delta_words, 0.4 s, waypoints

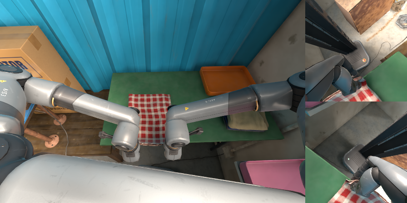R 93 620 154, -2 82 57, 3 57 -82, 0, tips 16 31 123, 23 46 124, 6 46 124, -13 48 121. L -99 619 146, 0 82 58, -3 -58 82, 0, tips 15 -32 123, 23 -45 123, 6 -45 124, -13 -48 121. Base. Head 8 58. Camera 639, 0 85 53, 100 0 0

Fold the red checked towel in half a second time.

R up 4 tipaway 0 open 1t502514496i499492496m500496498r500500500 L up 4 tipnear 1t504477491i499512494m500506497r499500500 B500500500
